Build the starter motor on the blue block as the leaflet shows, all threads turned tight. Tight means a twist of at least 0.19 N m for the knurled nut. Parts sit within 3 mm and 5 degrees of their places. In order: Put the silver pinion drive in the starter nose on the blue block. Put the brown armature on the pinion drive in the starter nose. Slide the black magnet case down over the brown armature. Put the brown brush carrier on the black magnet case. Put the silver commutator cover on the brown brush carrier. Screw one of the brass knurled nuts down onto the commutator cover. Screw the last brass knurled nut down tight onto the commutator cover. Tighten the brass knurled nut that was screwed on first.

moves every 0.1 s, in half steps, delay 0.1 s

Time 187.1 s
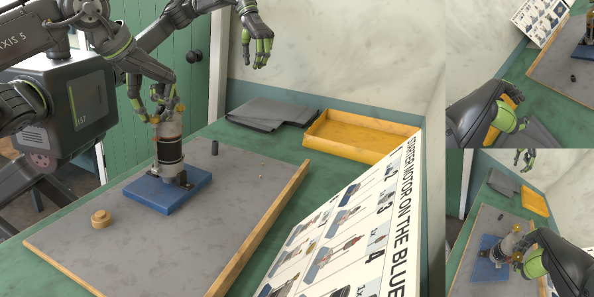C529 R467559389500600500580500560016t514532624i525562626m506564626r490541557l479541552e390541338 L524548484501600500444500583032t515477625i524430625m506429625r490460566l478461559e460523554

R499498498498464500500t500497500i500503500m500503500
R499498498498448500500t499495500i500504500m500505500
R498498500500440500500t500494500i499506499m500505499r500500503l500500503e532502506
R498498500500444500500t500496500m500502500
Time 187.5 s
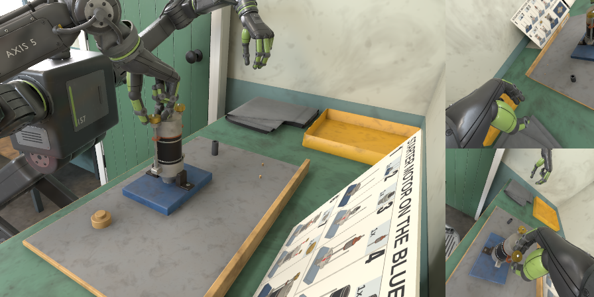C529 R468559388500600500559500581025t514528624i525567626m506569626r490540558l478539553e394542339 L524548484501600500444500583032t515477625i524430625m506429625r490460566l478461559e460523554

R500498502500464500500i499502499m500499500r500499503
Rt501500500i499499500r500500502l501500502
Rr500500502
Rr500500502l500500502
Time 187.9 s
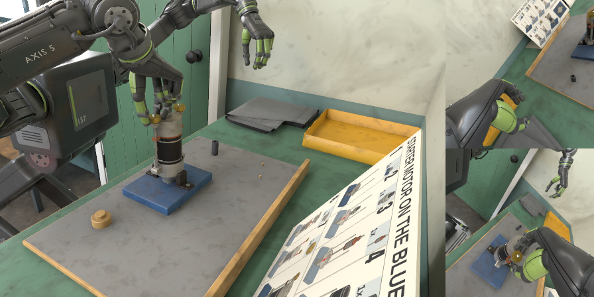C529 R468559388500600500540500592029t515525624i524569625m506569625r491540562l479539557e399542340 L524548484501600500444500583032t515477625i524430625m506429625r490460566l478461559e460523554

Rt500505500i500494500m500494500r500501503l500500503
R498498500500502500500t500511500i500488500m500488500
R498498500498504500500t500503499i500498499m500498499
R496498499498510500500t501510497i499496498m500496497r499500499l500500498
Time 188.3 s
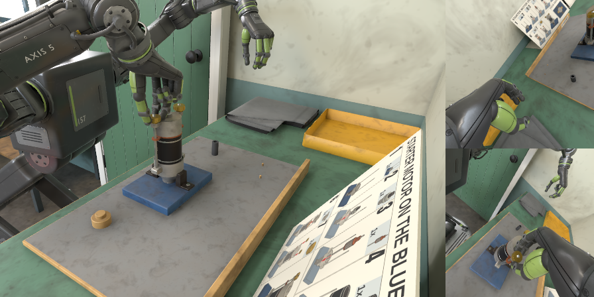C529 R468558388500600500541500591018t515531625i524564626m506564627r491540565l479539560e399542340 L524548484501600500444500583032t515477625i524430625m506429625r490460566l478461559e460523554

R496500499500518500500t503521491i498491495m499491494r500500497
R496498499500542498500t504528488i498486495m499486493r500500497l501500497
R498496501500568498500r500500497l501501497e456492494
R498496501500582500500t504527489i497484495m500484494r500500497
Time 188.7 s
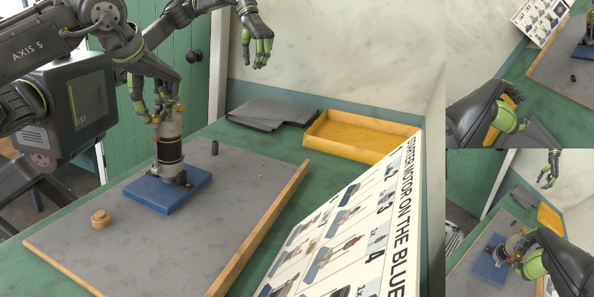C529 R467559388500600500561500579015t515534623i524564625m505564624r490540563l479539557e395542339 L524548484500600500444500583032t515477625i524430625m506429625r490460566l478461559e460523554

R498496501500584500500m500485494r500500497l500500498
R500496502500584500500r500500497l500500498
R500496502502578499500t504527488l500500498e486472509
R500496500500548498500r500501497l500501498
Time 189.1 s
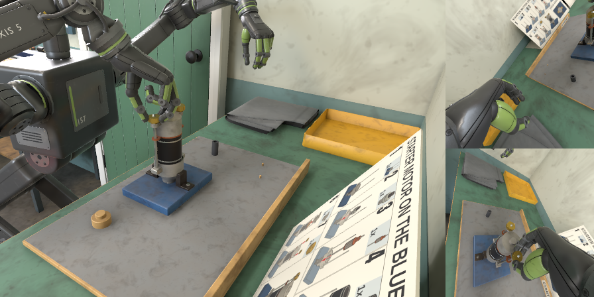C529 R467559389500600500596501529015t514533623i524563625m506563625r490540559l479540554e388539339 L524548484501600500444500583032t515477625i524430625m506429625r490460566l478461559e460523554

R500496500500518500500
hold
Rr499501499l500501498
R498496500500498500500t503522491i498489496m500489495l500501499
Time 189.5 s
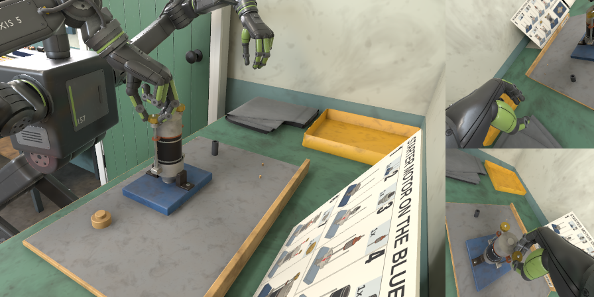C529 R467559389500600500599500514015t514533623i524563625m506563625r490541557l478541552e387536340 L524548484501600500444500583032t515477625i524430625m506429625r490460566l478461559e460523554

R498496500500492500500t501508498i499496499m500496499r500501500l500500501
R500496500500480500500t500499500i500501500m500501500r501499501l500499501
R499496498500454500500t500497500i500503500m500503500
R499498498500430500500t499497500i500504500m500504500
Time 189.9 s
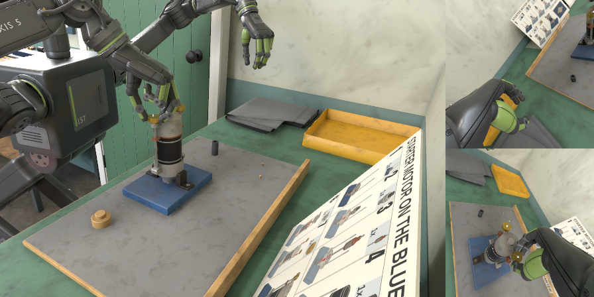C529 R467559389500600500597500526019t515531624i524565625m506564625r491541557l478541552e387537339 L524548484501600500444500583032t515477625i524430625m506429625r490460566l478461559e460523554

R498500500500420500500e519516496
R498498500500418500500
R500498500500416500500t500497500r500499502l501499503
R500500502500422500500l501499504
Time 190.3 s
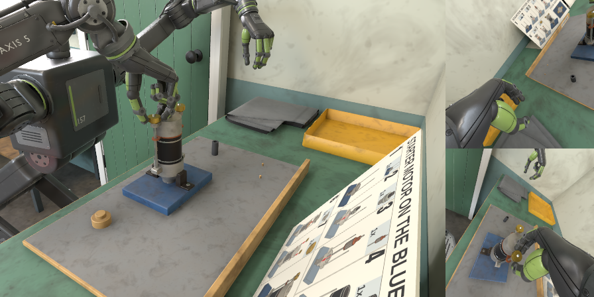C529 R467558388500600500565500576024t514528624i524568625m506568625r491541557l478541552e391541338 L524548484501600500444500583032t515477625i524430625m506429625r490460566l478461559e460523554

R500498502500452500500r499501504
R498498501498482500500t501499501r499500504l500499504
hold
Rm501501500r500499503l500500502
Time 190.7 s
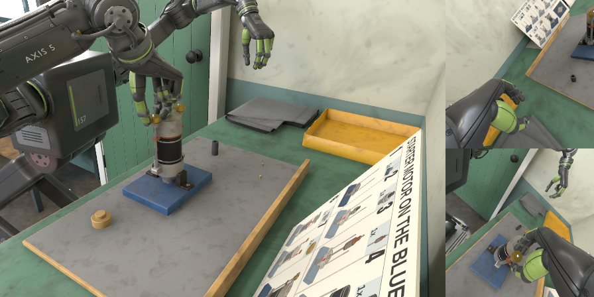C529 R468559388500600500540500592027t515526624i524568625m506568625r490540562l478539557e399542340 L524548484500600500444500583032t515477625i524430625m506429625r490460566l478461559e460523554

Rt500506500i499494500m501494500r500500503l501500502
R498498500500502500500t500504499i499497500m500498499
R498498500500506500500t501513497i499495499m500494498r500501500l500500499
R498498500500510500500t502522492i499490496m499489495r500500497l500500497
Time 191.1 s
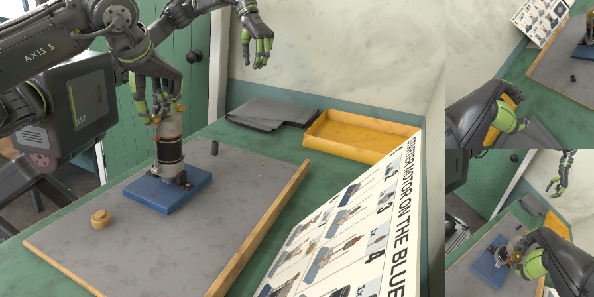C529 R468559388500600500541500591021t515530624i524565625m506566625r490540565l479539560e398542340 L524548484501600500444500583032t515477625i524430625m506429625r490460566l478461559e460523554

R498498500500516500500t503530487i498485494m499485493l501500497
R498496501500542500500t503525490i498488496m499487495r500500497l501501497e468494494
R498496501500570498500t502519493i498490497m500489496r500500497
R498496501500580498500l500500498
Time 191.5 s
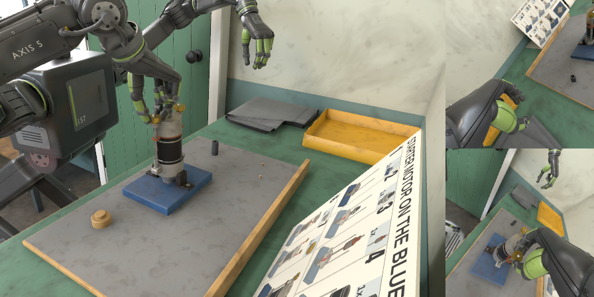C529 R467559388499600500562501579015t514534623i524564624m505564624r490540562l479540556e395541339 L524548484500600500444500583032t515477625i524430625m506429625r490460566l478461559e460523554

R500496502500582500500t505522491i498489496m500488495r500500497l500500498e467484500
R500496502500584500500t507525490i498487496m499486494l500500498
R500496500500578498500t508528488i497486495m499484493r500501497l500501498
R500496500500550498500t510528488l500501498
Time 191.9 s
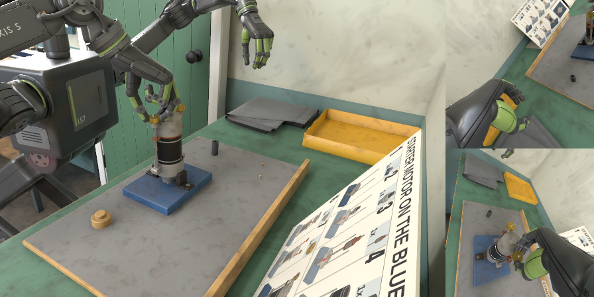C529 R467559389500600499596500529015t511534623i525563624m506565625r490540559l479540553e388538339 L523548484501600500444500583032t515477625i524430625m506429625r490460566l478461559e460523554

hold
R500496498r499501499l500501499
hold
Rt509522492i498490497m500489496
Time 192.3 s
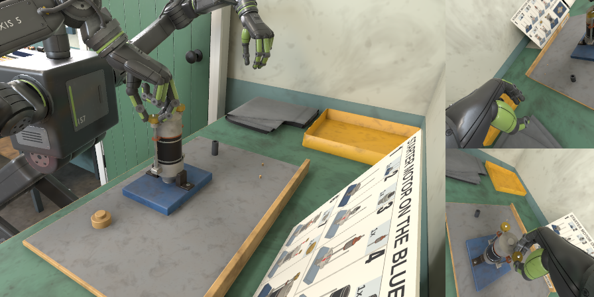C529 R467559389501600499599500515015t511533623i524562624m505564624r490541557l478541552e387536340 L524548484501600500444500583032t515477625i524430625m506429625r490460566l478461559e460523554

R500496498500494500500t503508498i499497499m500496499r501500500
R500496498500482502500t500499500i500501500m500501500l500499500
R499498498500456502500t499497500i500503500m500503500e501512494
R499498498500430502500t500497500i500503500m500504500
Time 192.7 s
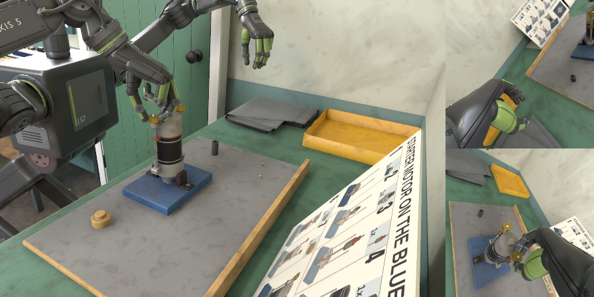C529 R467559389500600499597500525018t511531624i525564625m505565625r491541557l478541551e387537339 L524548484501600500444500583032t515477625i524430625m506429625r490460566l478461559e460523554

R499498498500418500500m500503500
R499500498500416500500i500501500m500500499
R498498500500416500500m500499500e542508506
R500498502500422500500
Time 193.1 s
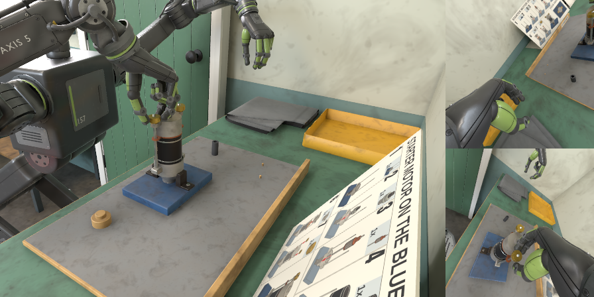C529 R467559388500600499565501576023t511529623i525568625m505567624r491541557l478541551e392541338 L524548484501600500444500583032t515477625i524430625m506429625r490460566l478461559e460523554

R500498502500450500500m500499500
Rt501497500r500499502l501500502
Rt502497500i499500500m500501500r499500504l501498503
Rt503497501m501501501r499499503l501499505
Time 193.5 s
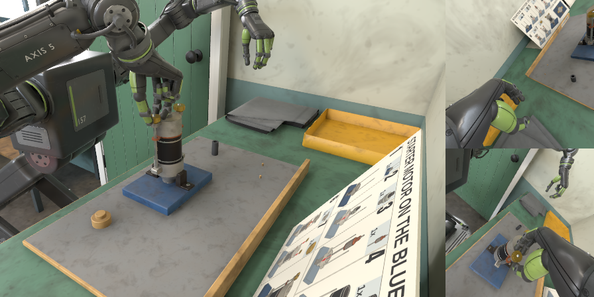C529 R468559388500600499540500592024t511528624i525567625m505567625r491541558l478540553e398542340 L524548484501600500444500583032t515477625i524430625m506429625r490460566l478461559e460523554

Rt503505501i499496501m501496501r499499508l500499506
R498498501500502500500t502510501i500490501m501489501l500500505
R498498501501504502500t501504500i500496500m500499499r500500504
R496500499500508502500t501507497i499499498m499497497r500501500l501500500
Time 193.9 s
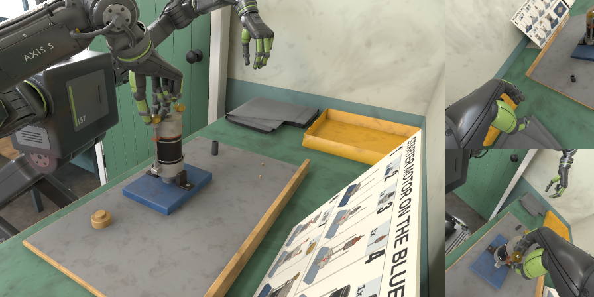C529 R468558389500600500541500591018t514530625i524563626m507564627r490540566l478539559e398541340 L524548484501600500444500583032t515477625i524430625m506429625r490460566l478461559e460523554

R496500499500518500500t503520491i498494496m499491494r500500497l501500497
R496498499500544500500t503522491i498492496m500489495r500500497e466494494
R496498501500568500500t503518493m500490496r500500497
R498496501500580498500t504520493i498488497m500488496r500500497l501501497
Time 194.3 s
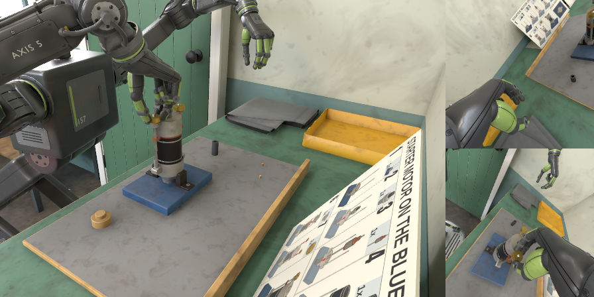C529 R467559388499600500561501579016t513534623i524564624m506565625r490540563l479539557e395541339 L524548484500600500444500583032t515477625i524430625m506429625r490460566l478461559e460523554

R500496502500584498500t506523492i498488497m499485495
R500496500500584500500t509526489i498487496m499483493r500500497e476474507
R500496498500580500500t511528488i497487495m499482492r500501497l500500498
R500496498500550500500t512528488l500500498
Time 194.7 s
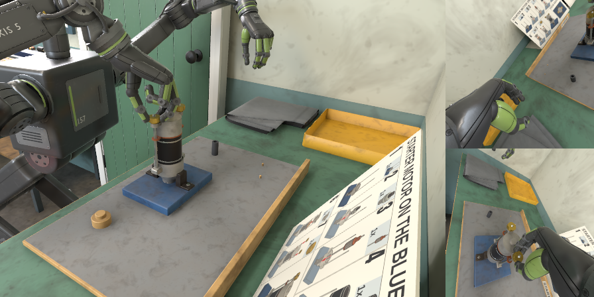C529 R467559389499600500595501530014t508534623i525562624m507565625r490540560l479540554e387538339 L523548484501600500444500583032t515477625i524430625m506429625r490460566l478461559e460523554

R500496498500520500500t513528488r500501498l500500498
hold
R495496503498500500500t513529487i497486495m499487494r500501498l500501499
hold
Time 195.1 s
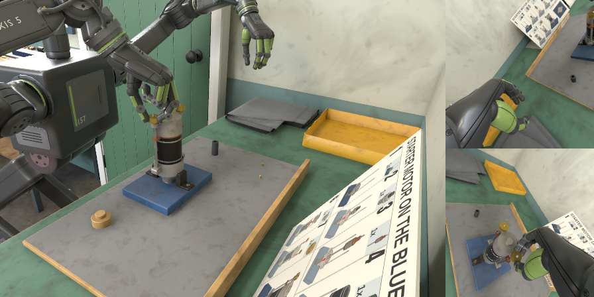C529 R468559388500600500599500515013t510534623i524564625m507562624r490541557l479540552e387536340 L524548483500600501444500583032t515477625i524430625m506429625r490460566l478461559e460523554

R497496503t510522492i498488496m499491496
R497496503500492502500t503507498i499496499m500497499r500500501
R497496503498480501500t500499500i500501500m500501500l500499501
R497498503498456501500t500497500i500503500m501503500
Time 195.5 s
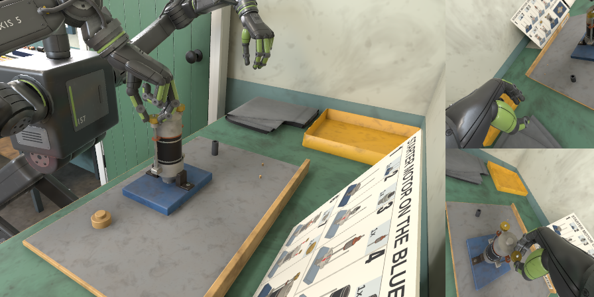C529 R468559388499600499598501519015t510533623i524565625m506563625r490541557l478541551e387536340 L524548484501600500444500583032t515477625i524430625m506429625r490460566l478461559e460523554

R498498501500430502500t500496500i500504500m500504500
R498498500500420500500e519518496
R498500500500418500500i500501500
R498500500500416500500i500498500
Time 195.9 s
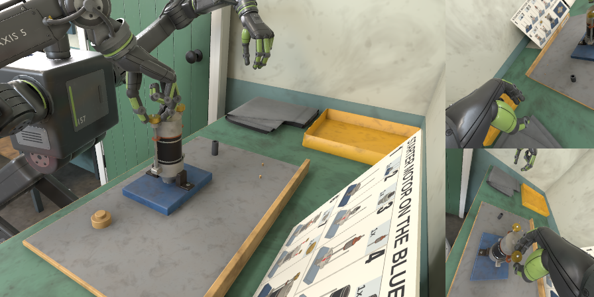C529 R467558388499600498576502564023t510529623i524569625m507567625r490541558l478540552e390539339 L524548484501600500444500583032t515477625i524430625m506429625r490460566l478461559e460523554

R500498500502422500500
R498498500500452500500e529498507
R498498501500482500500m500499500
hold
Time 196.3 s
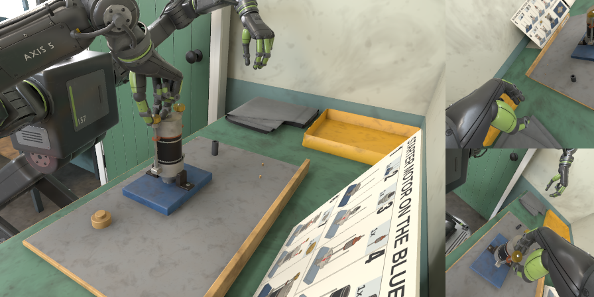C529 R468559388499600499540501592023t510529623i524567625m506567625r490541558l478540552e398541340 L524548484500600500444500583032t515477625i524430625m506429625r490460566l478461559e460523554

Rt500499500
Rt505503501i500495500m500495500r500499509l501499507
R498500500500504500500t505501501i500498500m500499500r500499508
R498500500500506500500t505510498i499496499m500495498r500500505l501500504
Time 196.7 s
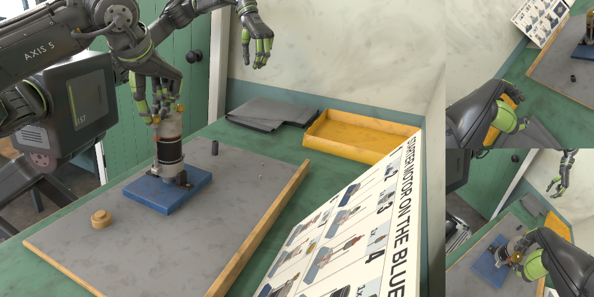C529 R468558388499600499540501592020t512530624i524565625m506566625r490540562l479539556e398541340 L524548484501600500444500583032t515477625i524430625m506429625r490460566l478461559e460523554

R499498498500508500500t504521493i498491497m499490496r500501498l500501498
R498498500500516500500t504529488i498486495m499486494r500500497
R498498500500544498500t504527488r500500497
R498498500500570498500t505528488i497484495m500484494r499500497l501501498
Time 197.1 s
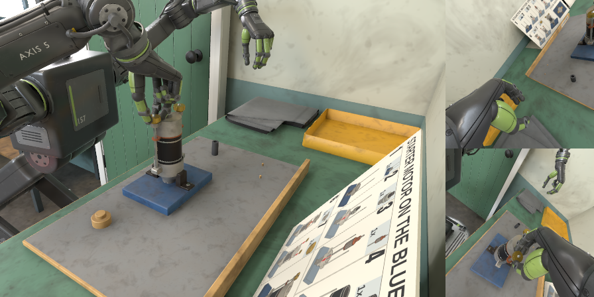C529 R467559388499600499550501587016t513533623i524563625m506565625r490541562l479540556e397541340 L524548484501600500444500583032t515477625i524430625m506429625r490460566l478461559e460523554

R498496500500582500500t507528488m499483493l501501498e456490496
R498496501500584500500m499483493r500500497l500501498
R497496503500584500500t509528488i497484494r500501497l500500498
R500496500500578498500e485470511
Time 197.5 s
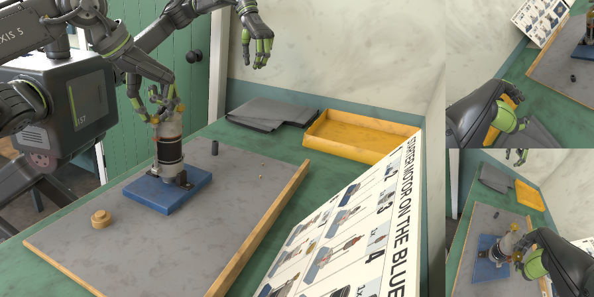C529 R467559389499600500590501543014t509534623i524562625m506564625r490541559l479541554e389539339 L524548484500600500444500583032t515477625i524430625m506429625r490460566l478461559e460523554

R500496498499550498500t513528488r500501498l500501498
hold
R498496500500504500500t516528488r500501498
Ri496484494m500489495l500500499
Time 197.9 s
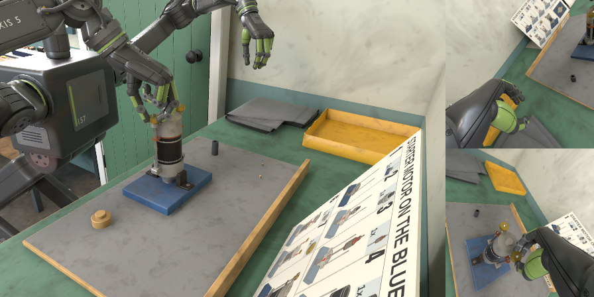C529 R468559388500600500599500515012t509535622i525563625m506560624r490542557l478542552e386535340 L524548484500600500444500583032t515477625i524430625m506429625r490460566l478461559e460523554

hold
Rt511521492i497487496m500492497
Rt504507498i499495499m500497499
Rt500499500i500501500m500501500l500500501
R497496505500500502500t500497500i500503500m500503500
Rt500495500i500505500m500505500
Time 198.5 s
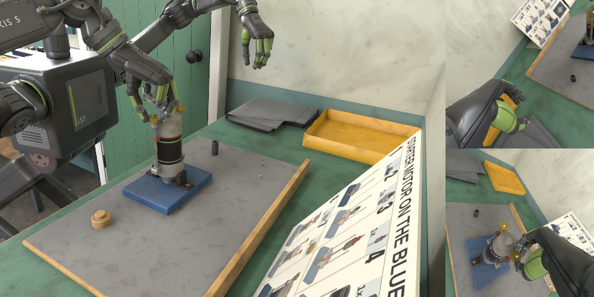C529 R468558388500600500599500514016t509533623i525565625m506562624r490542556l478542551e386535340 L524548484501600500444500583032t515477625i524430625m506429625r490460566l478461559e460523554

Rt504492501i499506500m500507500r500498503l501498502
Rt505492501i499503500m500507500r500498506l501499502
Rt505496501i499500500m500503501r500499505l501498505
R498496500r500500503
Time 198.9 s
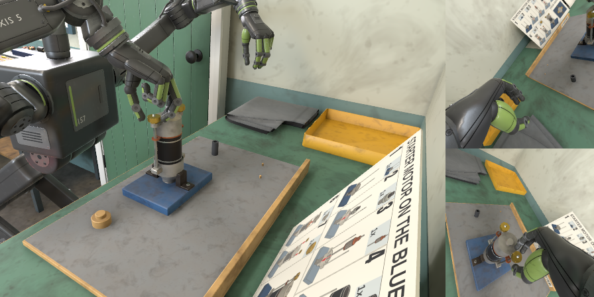C529 R467558389499600500599501515030t513525624i524570625m506570625r490540560l478540553e387535340 L524548484501600500444500583032t515477625i524430625m506429625r490460566l478461559e460523554

R498482500r500500502
R500470502500496500500r500500502l500500502
R503474511500486500500r500500502
R509484521500474500500r500500502l500500502
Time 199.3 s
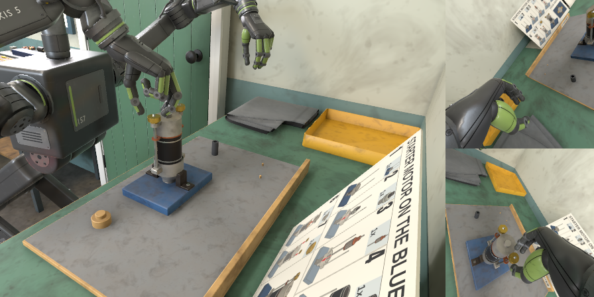C529 R468554389499600500599501517030t514524624i524569625m506570625r490541563l478539557e387534341 L524548484501600500444500583032t515477625i524430625m506429625r490460566l478461559e460523554

R514492526500466500500r500500502
R516496528500464500500r500500502
R514498528500462500500
R514498528500462500500e527496509
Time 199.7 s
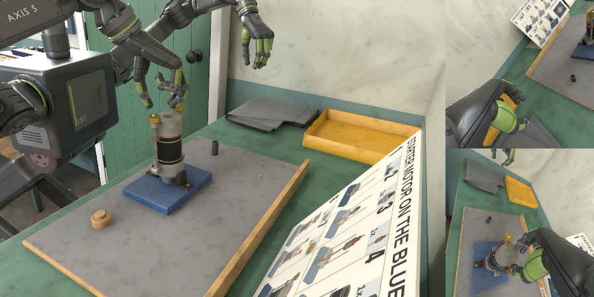C529 R471553394499600499591501541030t514524624i524569625m506570625r490540565l478539559e393533342 L524548484501600500444500583032t515477625i524430625m506429625r490460566l478461559e460523554

R514498528500464500500
R514498528500464500500
R514498528502464500500
R514500528502464500500
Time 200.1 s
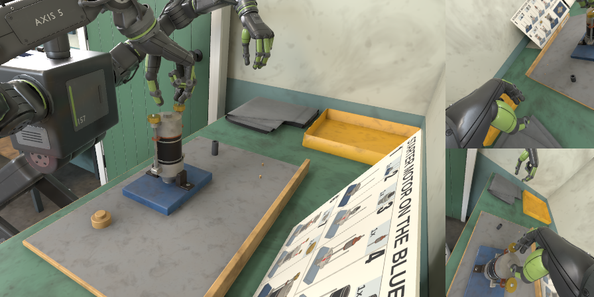C529 R475553400499600499576501565030t514524624i524569625m506570625r490540566l478539559e400533344 L524548484501600500444500583032t515477625i524430625m506429625r490460566l478461559e460523554

R511504523500468500500
R508510518500476500500
R503520511500486500500
R499526504500488500500e503510497
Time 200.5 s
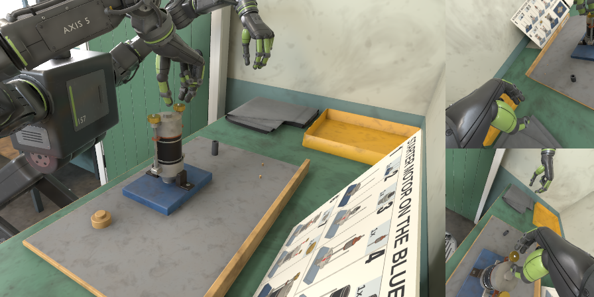C529 R477555405498600499560501580030t514524624i524569625m506570625r490540566l478539559e407534346 L524548484501600500444500583032t515477625i524430625m506429625r490460566l478461559e460523554

R498518500500456500500e524516504
R499504498500418500500e555520519
R500502498502398500500
R502500499502400500500t500498501
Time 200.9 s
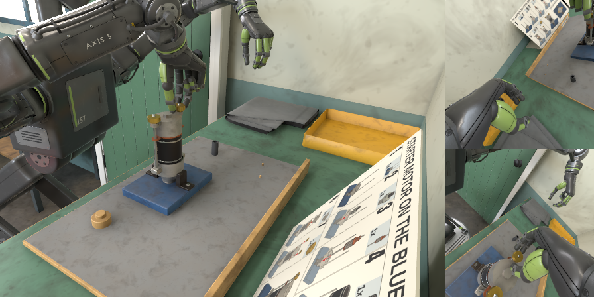C529 R477558405499600499522501598028t515526624i524569625m506570625r490540566l478539559e413537348 L524548484501600500444500583032t515477625i524430625m506429625r490460566l478461559e460523554

R500498500500438500500e549500535
R496498501500478500500
hold
R496498499500500500500
